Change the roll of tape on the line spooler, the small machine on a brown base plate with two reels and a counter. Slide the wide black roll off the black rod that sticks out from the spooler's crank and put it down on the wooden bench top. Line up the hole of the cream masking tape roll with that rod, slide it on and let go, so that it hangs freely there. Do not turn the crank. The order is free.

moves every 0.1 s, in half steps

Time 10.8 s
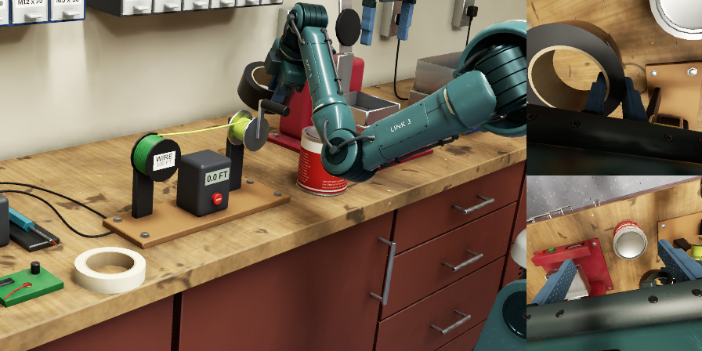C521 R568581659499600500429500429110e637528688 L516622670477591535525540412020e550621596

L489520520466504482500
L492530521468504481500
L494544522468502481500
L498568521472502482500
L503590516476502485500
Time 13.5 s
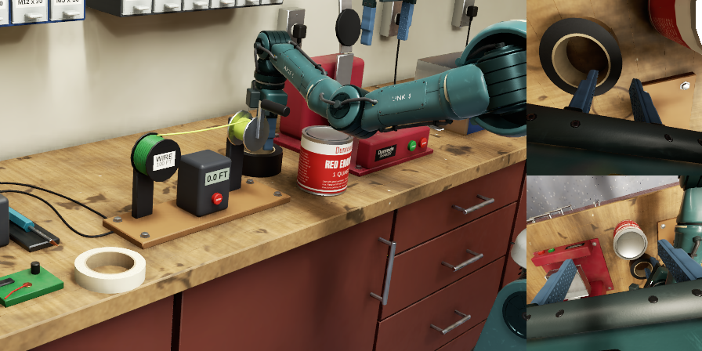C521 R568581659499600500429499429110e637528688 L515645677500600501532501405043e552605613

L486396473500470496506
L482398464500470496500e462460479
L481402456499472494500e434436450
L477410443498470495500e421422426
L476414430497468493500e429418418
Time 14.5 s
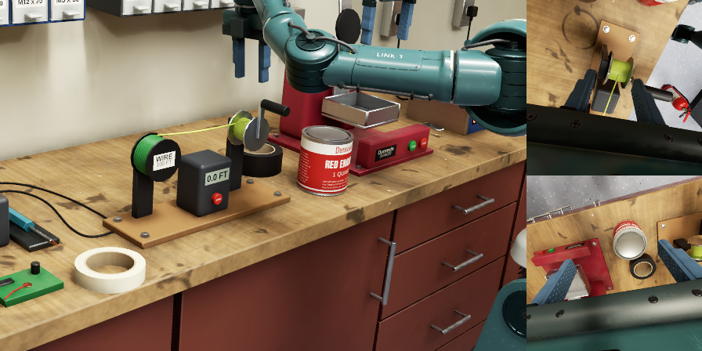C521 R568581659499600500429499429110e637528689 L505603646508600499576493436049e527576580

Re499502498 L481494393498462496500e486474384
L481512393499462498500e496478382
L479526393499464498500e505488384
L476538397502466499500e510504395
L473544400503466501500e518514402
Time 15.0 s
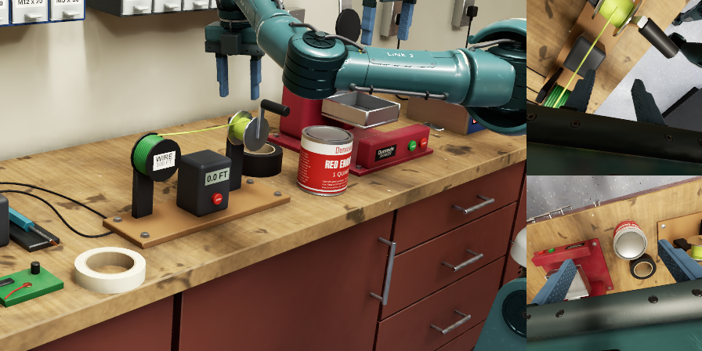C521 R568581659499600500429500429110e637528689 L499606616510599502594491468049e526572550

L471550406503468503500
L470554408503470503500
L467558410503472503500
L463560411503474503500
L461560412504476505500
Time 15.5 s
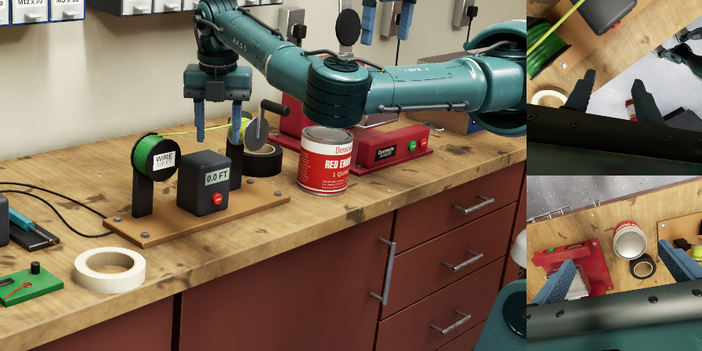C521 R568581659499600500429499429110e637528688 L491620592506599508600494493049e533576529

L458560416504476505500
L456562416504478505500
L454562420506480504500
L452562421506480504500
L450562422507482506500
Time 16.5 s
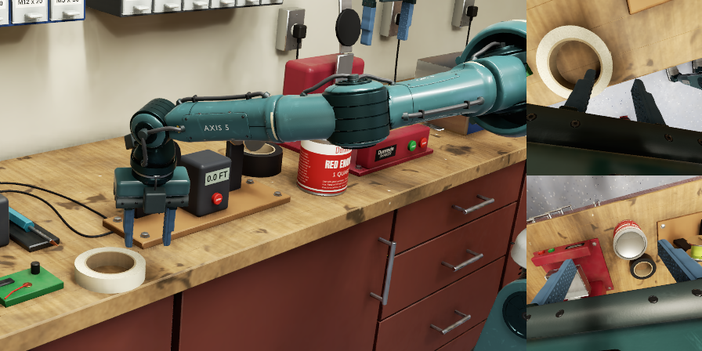C521 R568581659499600500429499429110e637528688 L467652553495598519597500526049e539580520

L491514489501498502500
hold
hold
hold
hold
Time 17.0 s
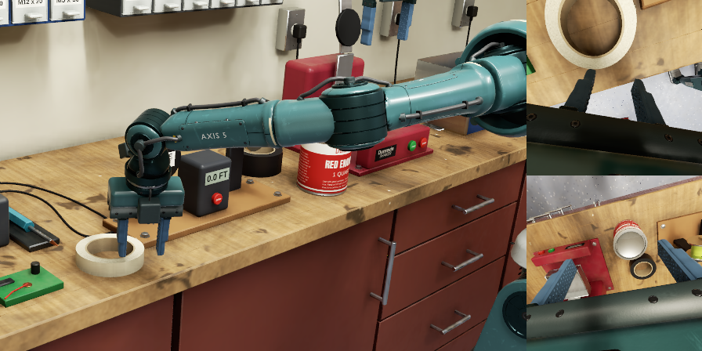C521 R568581659499600500429499429110e637528688 L466654552494598519596500526049e538581521

L495500524500490500500
L491502548500478500500
L487504565500472500500
L487506565500472500500
L489516555500476500500
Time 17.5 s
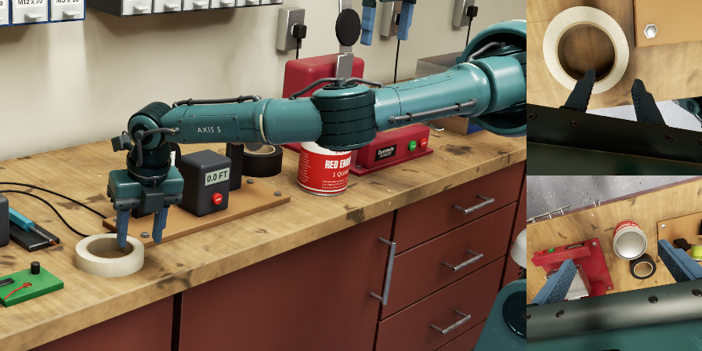C521 R568581659499600500429499429110e637528688 L463655564491598518589500545049e536582526

L490526542500482500500
L492538526500490500500
L495542513
L497528503
hold
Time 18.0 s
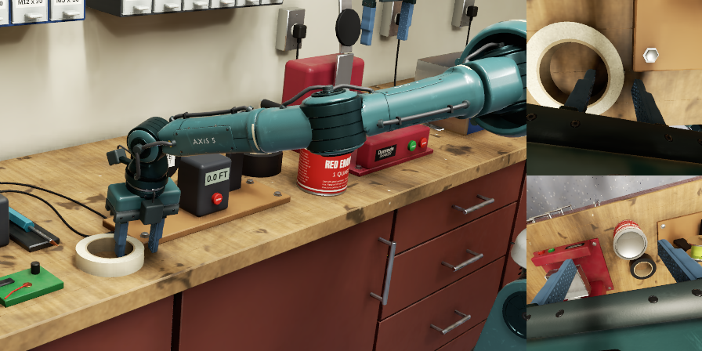C521 R568581659499600500429500429110e637528688 L461663569490598517586500551049e533587532

L500500500
L500500500500500500460
L500500500500500500460
L500500500500500500460
L500500500500500500461
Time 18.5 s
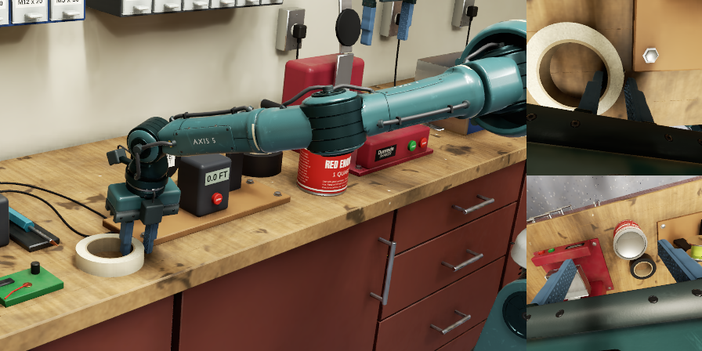C521 R568581659499600500429499429110e637528688 L461663569490598517586500551025e533587532

hold
hold
hold
hold
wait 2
L504474489502502505500
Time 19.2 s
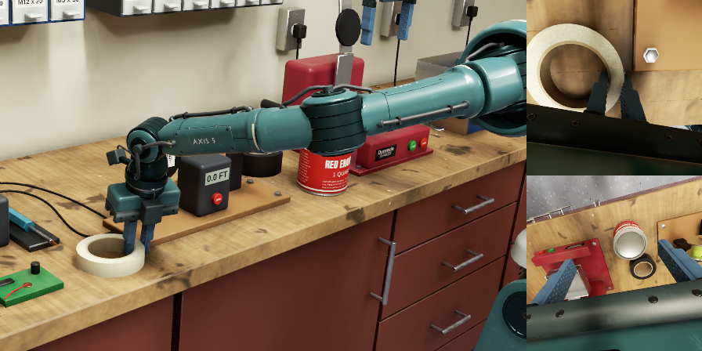C521 R568581659499600500429499429110e637528688 L461663569490598517586500551017e533587532

L509448476505506511500
L517436460512510521500
L526442456515514528500
L537450460516516532500
L542456472516516532500
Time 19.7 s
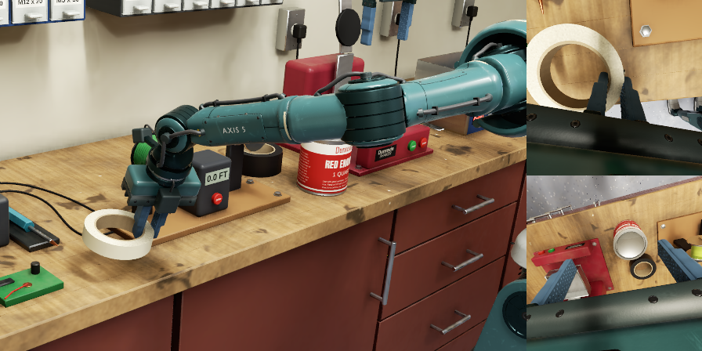C521 R568581659499600500429500429110e637528688 L467649561473592528590513543017e545575512

L548460485516516532500e569452432
L550462495518514531500e571460442
L553466507519514533500e565464454
L557470514517514534500
L560470526515514535500
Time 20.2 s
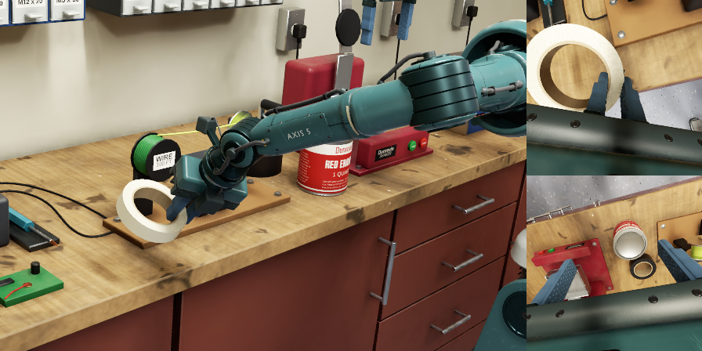C521 R568581659499600500429500429110e637528688 L480640560453575546588534535017e562564498

L561472534515514533500
L561476543516514532500e523456498
L560478546516512530500e498442516
L564480555514512531500e487452521
L564478561515512535500e483482516
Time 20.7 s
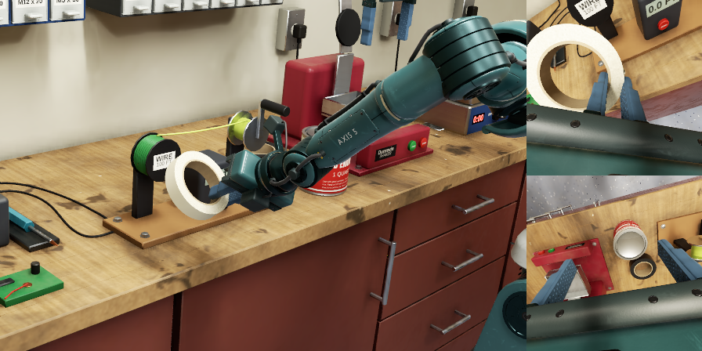C521 R568581659499600500429500429110e637528688 L497634571441553561579553531017e567552498

L568480570516514537500e480508509
L571482576515514535500
L570484583514512536500
L567486586514512537500
L566486591514512537500
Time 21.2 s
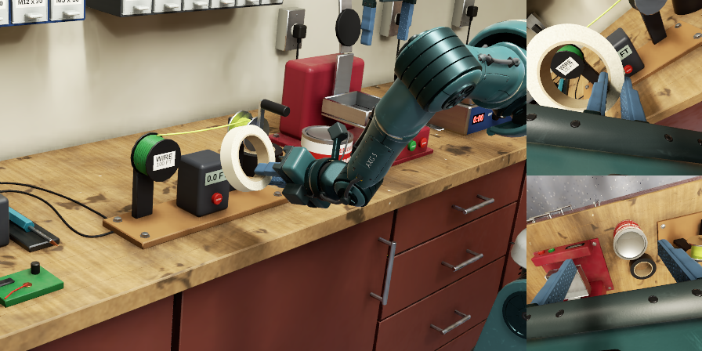C521 R568581659499600500429499429110e637528688 L515629591435523573562572532017e558560502

L564486594512512536500
L561484598512512536500
L553482601512512536500
L543482592510510533500
L529482579507508525500
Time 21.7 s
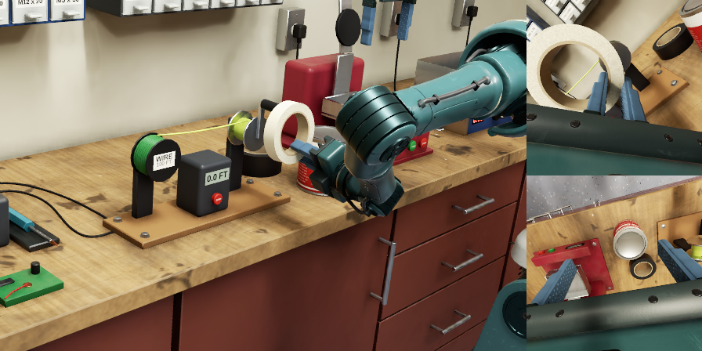C521 R568581659499600500429499429110e637528688 L529625615440495580540585535017e544583514

L516486550504506514500
hold
L501498502
hold
L498500501
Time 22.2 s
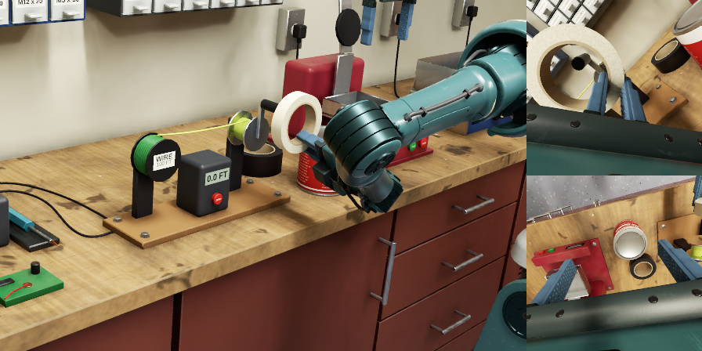C521 R568581659499600500429499429110e637528688 L531623622442490581536586536017e542587517

L489500514
L475502528
L467502539
L463502540
L465504535
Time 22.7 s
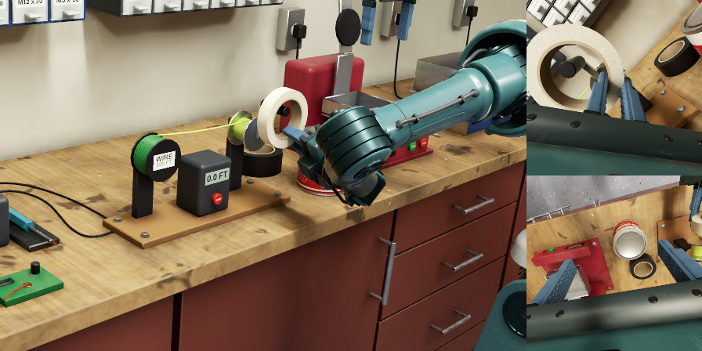C521 R568581659499600500429499429110e637528688 L524624630442490581536586536017e540591521

L469508529
L480514520e489508520
L491518509
L499514503
hold
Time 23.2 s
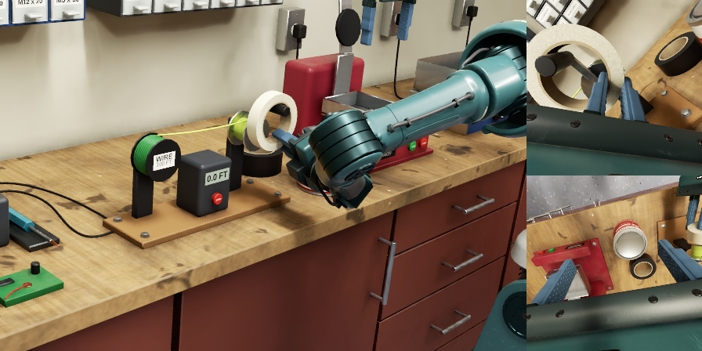C521 R568581659499600500429499429110e637528688 L520627633443490581536586536017e538593526

hold
L500502500498500501527
hold
hold
hold
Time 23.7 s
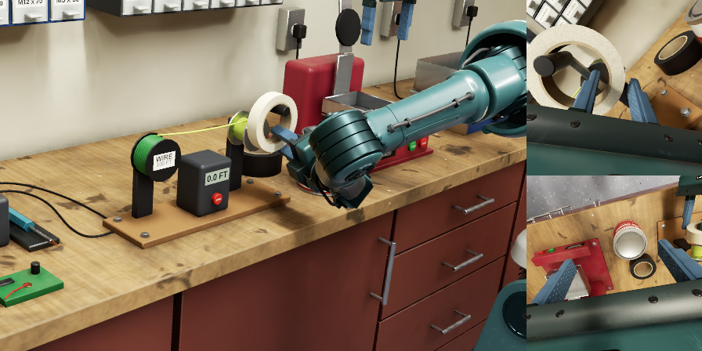C521 R568581659499600500429499429110e637528688 L520627633443491581535587535038e538593526

hold
hold
L501500497
L510500487
L520504471
L531506456
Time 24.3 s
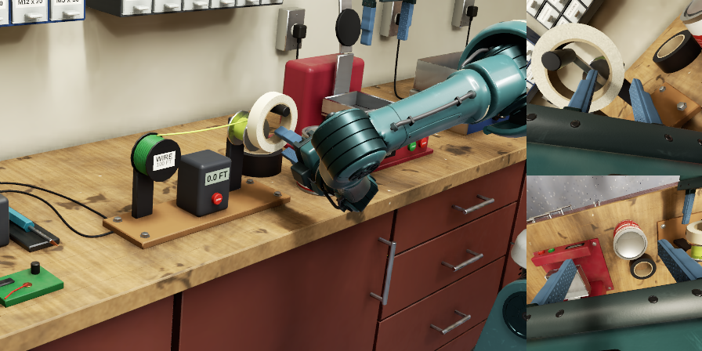C521 R568581659499600500429499429110e637528688 L522628630442491581536587535044e539592524

L537506446
L543508439
L546508436
L542508442
L534506454
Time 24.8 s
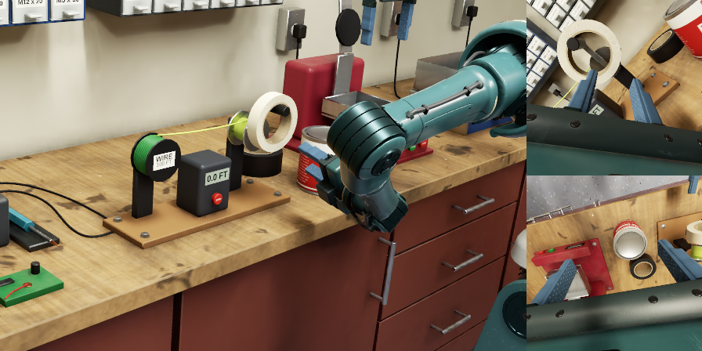C521 R568581659499600500429499429110e637528688 L533629615442491581536587535044e543587516

L521504473
hold
hold
L498500501
hold
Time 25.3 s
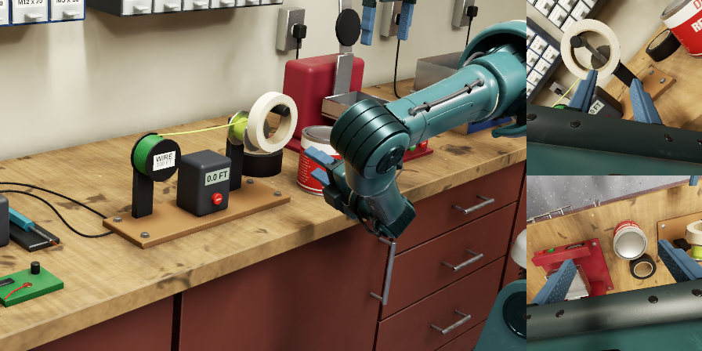C521 R568581659499600500429499429110e637528688 L536630612442491581535587535044e544586515

hold
hold
hold
hold
hold
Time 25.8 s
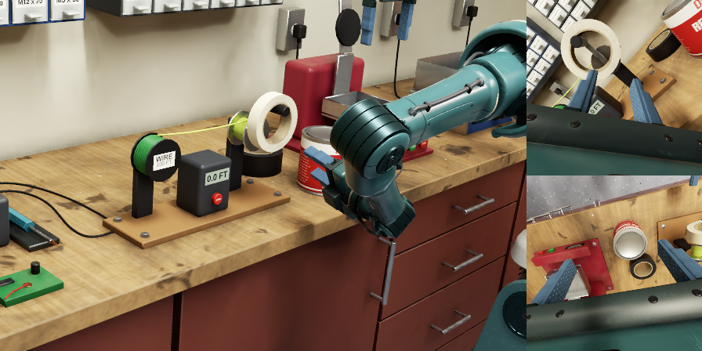C521 R568581659499600500429499429110e637528688 L535630612442491581535587535044e544586514

done
